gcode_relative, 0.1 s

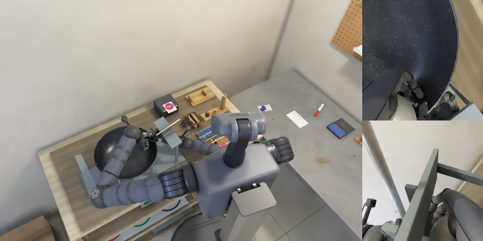R 496 212 178, -27 87 42, 95 31 -4, 0, tips 17 36 107, 19 53 108, 7 45 63, -10 42 56, -22 42 51. L 488 214 178, 32 -80 -50, -1 -53 85, 4, tips 17 -34 106, 18 -61 108, 7 -43 71, -10 -40 65, -22 -39 58. Base. Camera -417 386 1478, 58 -22 -78, -33 -94 2

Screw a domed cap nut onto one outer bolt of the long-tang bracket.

T1 G91 G1 X0.0 Y0.0 Z0.0 A0.0 B0.0 C0.0 S0.3
T2 G91 G1 X-0.4 Y-0.6 Z1.1 A-3.5 B10.1 C5.4 S4.6
T2 M100 (middle) -0.5 0.1 1.0
